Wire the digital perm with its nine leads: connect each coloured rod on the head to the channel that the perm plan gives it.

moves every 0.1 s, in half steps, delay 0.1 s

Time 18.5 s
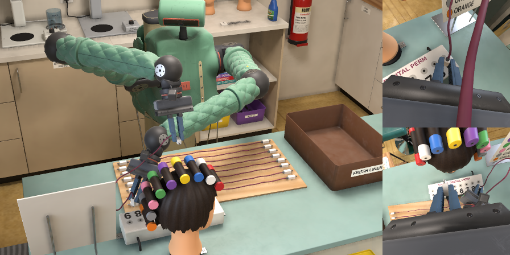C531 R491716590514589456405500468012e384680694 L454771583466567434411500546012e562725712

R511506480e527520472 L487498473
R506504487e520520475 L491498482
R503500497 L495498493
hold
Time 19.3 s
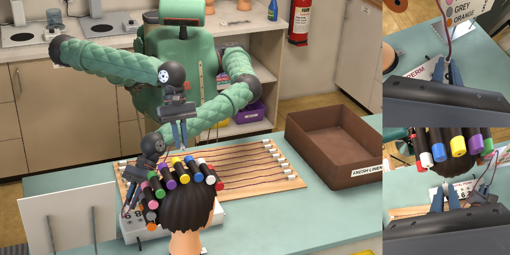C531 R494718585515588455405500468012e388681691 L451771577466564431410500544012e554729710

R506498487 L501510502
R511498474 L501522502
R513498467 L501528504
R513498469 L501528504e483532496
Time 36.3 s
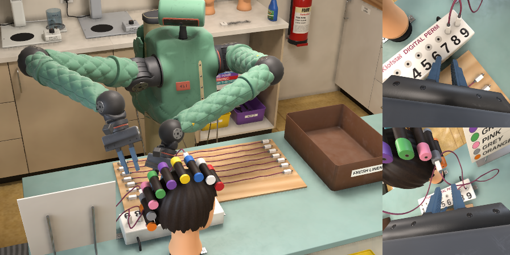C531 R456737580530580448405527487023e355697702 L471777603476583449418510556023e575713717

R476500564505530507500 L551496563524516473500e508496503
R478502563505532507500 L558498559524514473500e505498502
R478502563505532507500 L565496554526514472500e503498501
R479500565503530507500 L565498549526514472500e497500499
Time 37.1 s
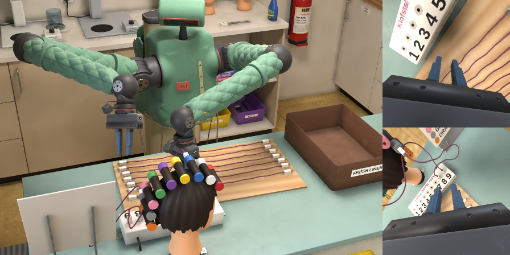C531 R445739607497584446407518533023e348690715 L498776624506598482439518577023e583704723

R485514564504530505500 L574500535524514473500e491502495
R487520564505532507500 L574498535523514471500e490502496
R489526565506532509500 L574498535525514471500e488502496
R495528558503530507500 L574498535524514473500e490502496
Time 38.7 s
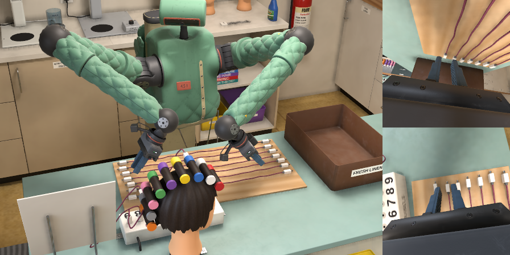C531 R450777634446582482469501595023e377677700 L568779654561577517473500596023e605691738

R518538469500506500500 L575522532e549518519
R515526472 L558526526e534520510
R514518475 L545528521
R510510481 L529520512
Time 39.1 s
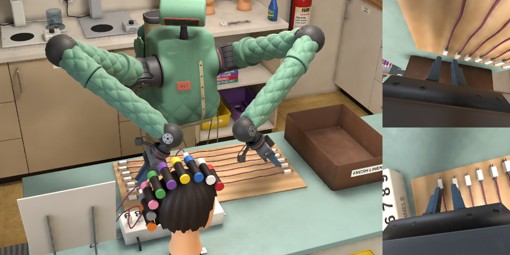C531 R453786627445582486474500597023e384682692 L583785660562577518473500596023e617692745

R506506487 L518514508
R502502495 L509506505
hold
hold
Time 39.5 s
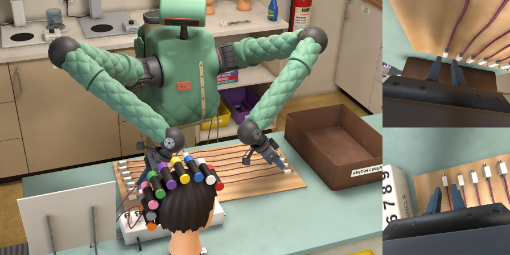C531 R454787624445582485474500597023e387683690 L586788661562577518473500596023e620694746

hold
R490514497 L515514505
R479532491 L526532507
R475538491 L531538507
R479530496 L525530507
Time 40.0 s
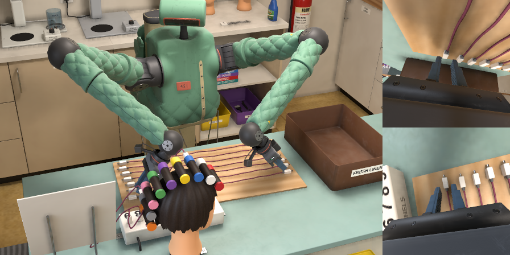C531 R453790624445582485474500597023e386685689 L588790661562577518472500596023e622696746

R485518500 L518518508e503516492
R490510502 L512510508
R494502502
hold
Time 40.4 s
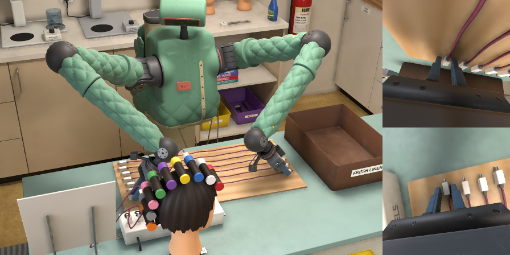C531 R448797622445582485474500597023e384687688 L593796662562577518473500596023e624698747

R501498502500498500477 L503500501500500500477
hold
hold
hold
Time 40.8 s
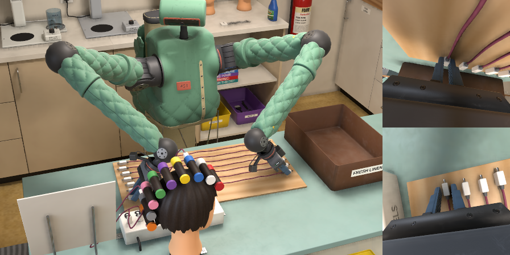C531 R448797622445582485473500596017e384687688 L593797662562576518473500596012e624698746

hold
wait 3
R505480507e510506492 L490480502
R511460511e508496499 L475460497
R512440523498496501500e502484510 L454440488
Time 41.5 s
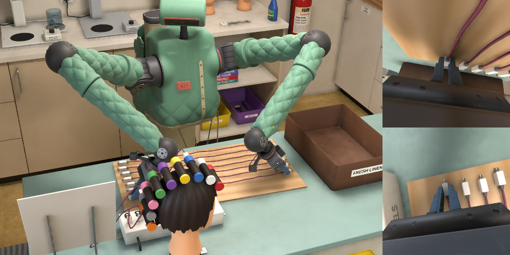C531 R448796622445582485473500596012e384687688 L593796662562576518473500596012e624697746

R510428537497490499500e491478521 L436434480
R506426547499480496500e471478531 L418440473
R502428549499470496500e457484537 L410456465498500501500
R499426539499466496500e449492540 L408472459492496507500
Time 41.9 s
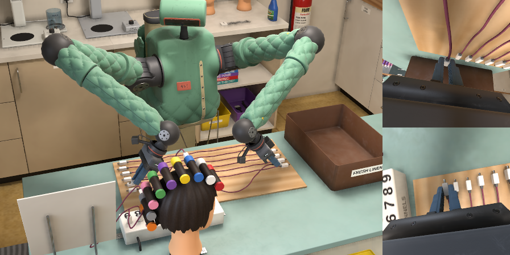C531 R450784627447582481468501595012e378682696 L582784658562577518473500596012e614692743

R495420530499466496500 L407484456487492516500
R492418518499466496500 L414486457481490523500e467526466
R494416511498466494500 L414488459476488527500e474524472
R490416506498466494500 L415486461475486529500e480526476
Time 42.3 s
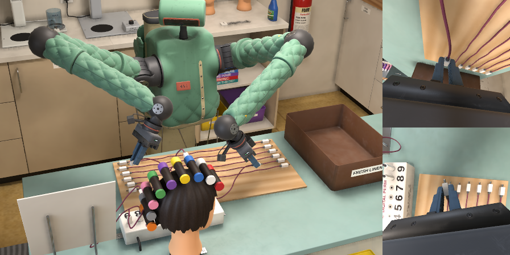C531 R449766635458584465442504581012e364680707 L559779648553584514467505594012e605694736

R487416501496466495500 L414486459475484529500e479528474
R487416494496466495500 L414484459475484529500e479528474
R487418490497466497500 L415486461477486529500e480528476
R491420484497466497500 L417488460475486529500e481530475
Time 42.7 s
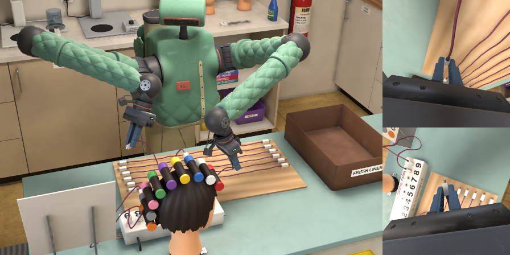C531 R447748635472584454423509564012e351684717 L540776639533594503455513588012e601697733

R498422479498466494500 L417486460475486529500e482528477
R504426468498464494500 L415486461475486529500e478526477
R509434458496464495500 L413486462475484529500e478528477
R514444449496466495500 L415488461475484529500e478530477
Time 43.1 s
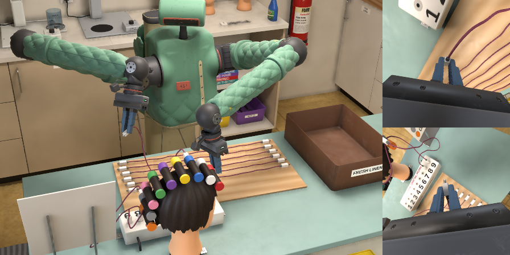C531 R446732629487584448410512542012e343689721 L521774630513599489443516581012e598700730

R520458442496466495500 L418488462474486528500e477528479
R527470438496466495500 L419488464474486528500e474526478
R528478437496466495500 L418486462475486529500e474526478
R530484436495466493500 L422488456475486529500e471530475
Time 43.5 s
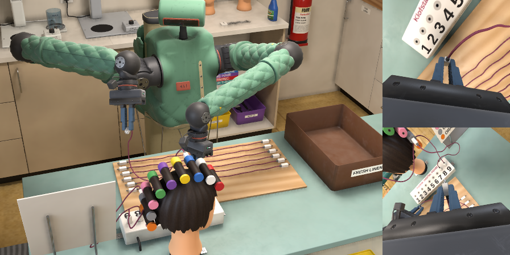C531 R449724618502584445403515520012e344691719 L505772622497597475432517572012e594703727

R530490436497466493500 L425492453475486529500e468534474
R527494439498470494500 L432492450474486528500e466534475
R528494441496470495500 L440492447476486527500e464536474
R528496448496472495500 L447496448477488524500e461538473
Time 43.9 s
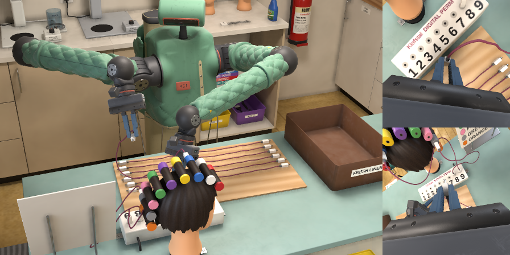C531 R455721602521582447402520492012e348693713 L486770610480587455421512560012e588706723

R526498451497474497500 L455498447479488523500e462540474
R523500454499480496500 L463498450480490521500e464540476
R523502456499484496500 L469498450482490520500e462540476
R523504461497490499500 L475498454483490517500
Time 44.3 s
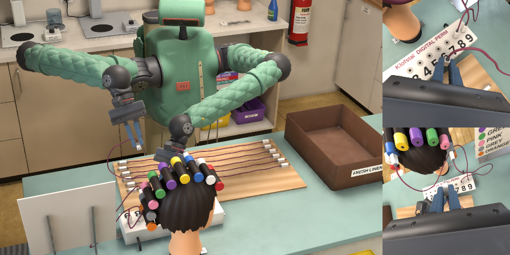C531 R460722591532581450406521475012e353694706 L477770600471577443415506552012e582711719

R522506463 L479500459486492514500
R521506466 L482498462489494511500
R518510469 L484500465492496507500
R514506477 L484500472495498504500
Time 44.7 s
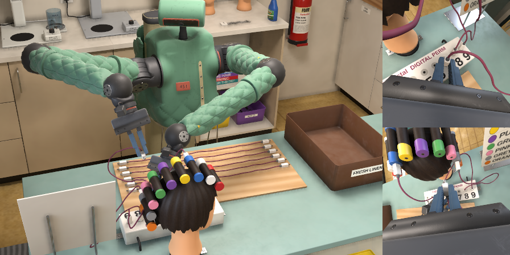C531 R464723582535580452408522469012e360693701 L471771589467567434411501546012e576716716

R509504485 L490498480
R505500496 L495496493498500501500
R503496501
hold
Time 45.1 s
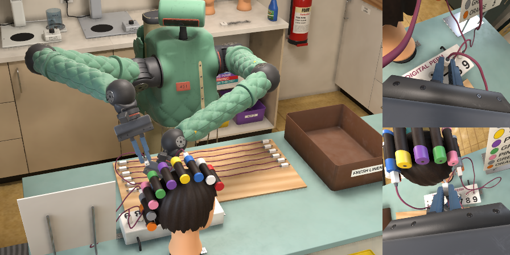C531 R467726576535580452407522469012e363693698 L468771583466565432411500545012e572719715

L501496504
hold
hold
hold
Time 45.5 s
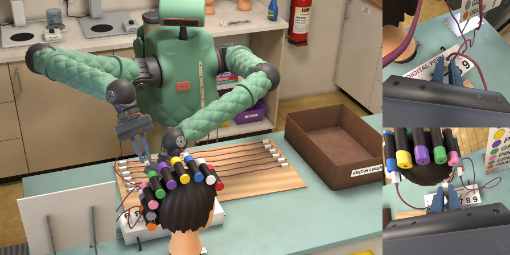C531 R467726576535580451407522469012e363693698 L468771583466564432411500545012e572719715

R506496489 L501510502e481522490
R511496474 L503524501
R514500466 L502530499
R513500467e538514465 L503530501
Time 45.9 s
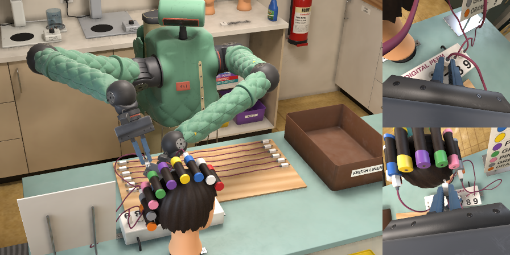C531 R468725574536580451408522469012e366692696 L468773583466564432411500545012e571720714

R511496474 L500524504
R507496480 L500518504
R506494487 L500512504
R505496491 L500508504
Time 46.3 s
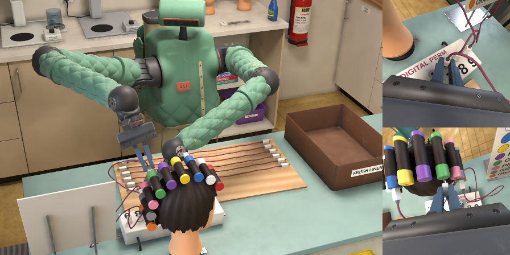C531 R470726567535580452407522469012e371693693 L468780582466564432411500545012e571723713

L500510500
R502496495
hold
hold
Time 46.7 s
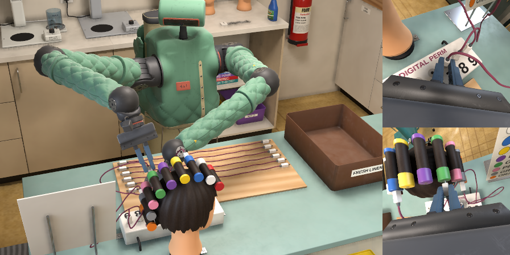C531 R471726565536580452408522469012e373693692 L468781583465564431411500545012e571724713

hold
R505496491 L501512502
R507496484 L501518502
R507498484 L501518502
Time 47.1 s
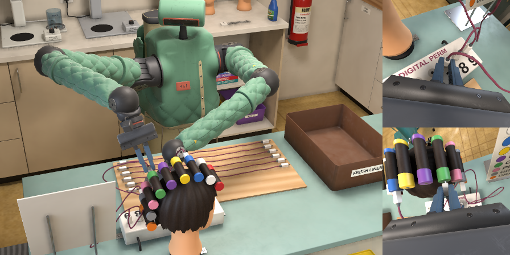C531 R471726565535580452408522469012e374693691 L468782583465564431411500545012e572724713

hold
hold
hold
hold
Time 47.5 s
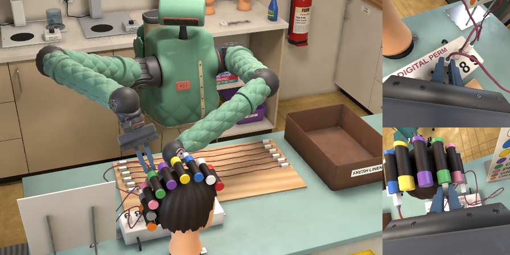C531 R471726564535581453408522469012e375693690 L468783583465563431411500545012e572725713

hold
R502496499 L500502500
R500496506 L500496500e483512494
R499496507 L501494502
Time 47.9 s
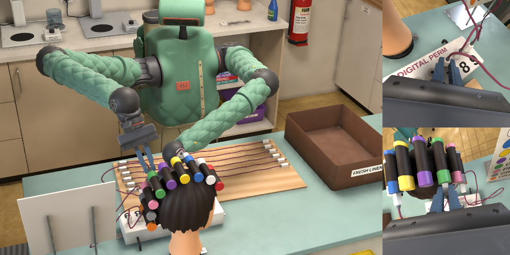C531 R471726564535581452408522469012e375693690 L468783583465564431411500545012e572725713

hold
hold
R500496506500500500511 L503494501498498501511
hold
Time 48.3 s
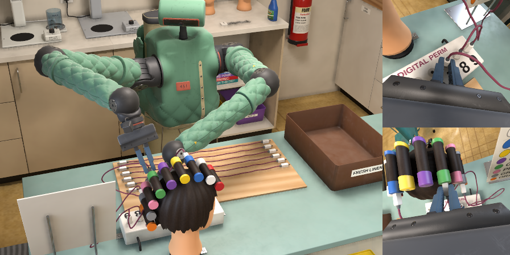C531 R471726564536580451408522469012e374692691 L468783583465565432411499545012e572724713

hold
hold
R497488510 L503488514
R493476516 L513478527
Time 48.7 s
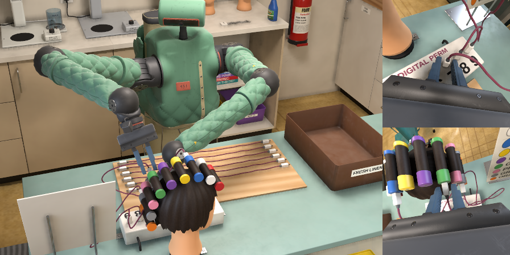C531 R471726564536580451408523469023e373692692 L468783582466564432410499544023e571724713

R486466529 L521472541504504494500
R480462547 L527472556511508485500
R472466559501506502500e471504518 L529480566517512478500e516484509
R470482566503518501500 L532488569521514477500e514486507
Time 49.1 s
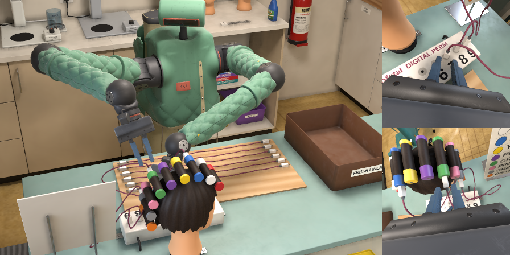C531 R468721570536580451408522469023e369691696 L472778590467568435412502547023e578718716

R472494570503526503500 L535494572524514473500
R474500569502530506500 L539494570524514473500
R476500568502530506500 L538494569524514473500
R475500566504530505500e486488523 L545496564524514473500e501492504
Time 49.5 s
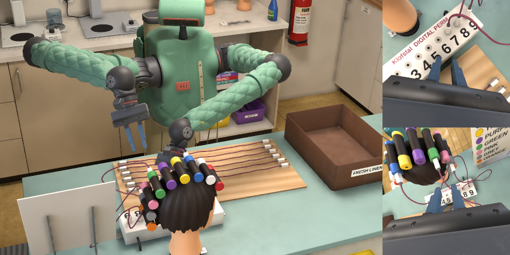C531 R461719584525581447403521486023e360688705 L479777605476583449418511557023e584711720

R471500568504532505500e487488520 L549498562524514473500e500490504
R471500568502532506500e491486521 L552498559524514473500e499492503
R473502571502532506500e491484521 L559498556525514471500e499496503
R475506571504530505500e494486517 L562496553523514471500e498496501
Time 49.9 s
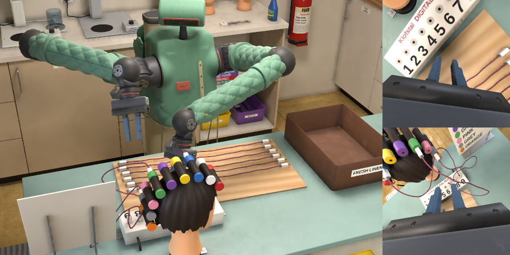C531 R455720598510582444402518509023e355684712 L489777618489593466427516567023e587705723

R476510570504532505500e498486516 L565496549524514473500e496496500
R476514570504532505500e499486513 L566500547526514472500e493498499
R478520569504532505500e502486510 L567500544525516471500e490498497
R481528566504532505500e505486507 L568498541523514471500e490496497
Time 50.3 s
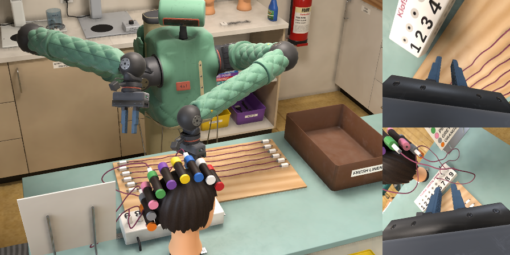C531 R450722612494583445406515532023e352681719 L503777628506598482438517577023e589701726

R485534560502530506500e512488502 L568498540524514473500e490498497
R488542556504532505500e517486495 L570500541524514473500e490498497
R493548552504532505500e523484488 L568500540523514471500e490500497
R497554546504532505500e530484484 L570498541523514471500e490498497
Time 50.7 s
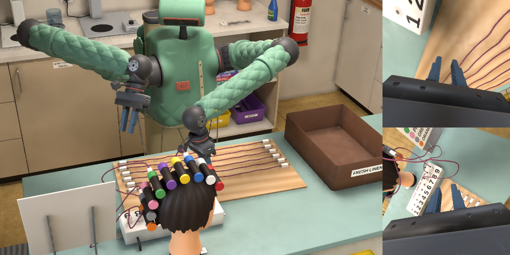C531 R446730625479584450416511553023e352678722 L517777636524597497451515586023e590698728

R500558539502532506500e538484476 L570498541523514471500e490498497
R504560531502530506500e544484469 L568498541523514471500e490498497
R507564527504532505500e552486462 L568498541525514471500e490496497
R509564522504532505500e556488458 L568500541524514473500e491496499
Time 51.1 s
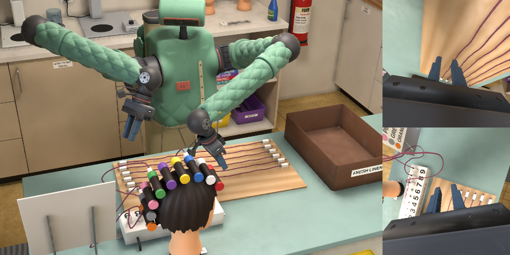C531 R446743633465584458431507572023e358674719 L532777644544589509463509592023e591694730

R510566520504532505500e559492455 L571500543521512477500e503496503
R510564520501530504500e559496453 L576498545514508481500e522496511
R511564517501530504500e560500450 L587498549508506488500e543494521
R512562514501530504500e561504447 L591498554505502496500e560494532
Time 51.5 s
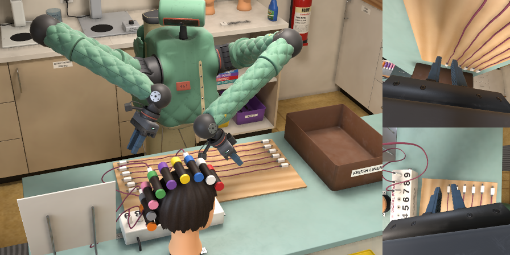C531 R448759637454583470450503586023e369671712 L548778653560578516472501596023e595691733

R511564511502530506500e551526439 L595502554e569498537
R512564508503528503500e535550432 L594506553e570502539
R511560500503520501500e530548441 L586514547e562508536
R508556493e534534452 L577520542e555512530
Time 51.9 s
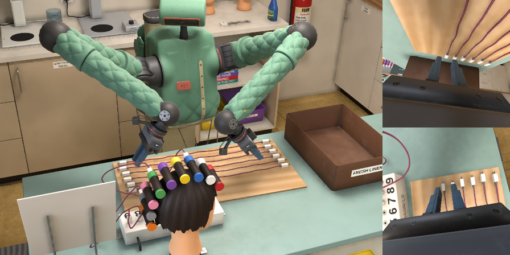C531 R451773639446582482470501595023e377675702 L568779663561577517473500596023e610688743

R511548491500502500500e534524461 L564524535
R511538489e531522466 L551526525
R507526491e527518472 L535526516
R503518492e521516477 L524520512
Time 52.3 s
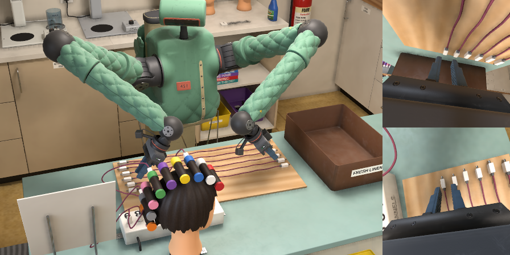C531 R453784636445582485474500597023e382680695 L582784670561577517473500596023e621688750

R502508495 L514510507
hold
hold
R501496504
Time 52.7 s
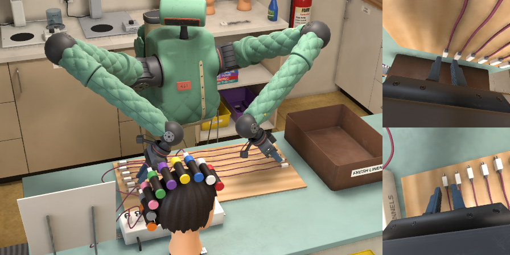C531 R453787635445582485474500597023e383681693 L585788671562577518473499596023e623690751

hold
hold
R490514496 L512516504
R479532491 L524532506
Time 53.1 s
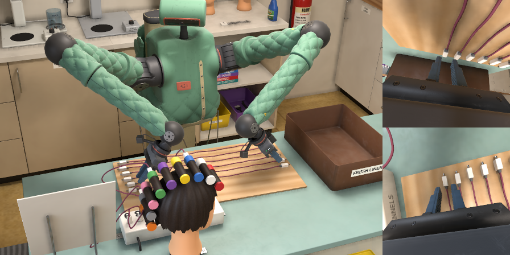C531 R453788635445582485474500596023e383681693 L586788671562577518473500596023e623690751

R475538491500498500500 L528538506
R479530496 L526530507
R485520500 L521520509
R490512502 L514510507
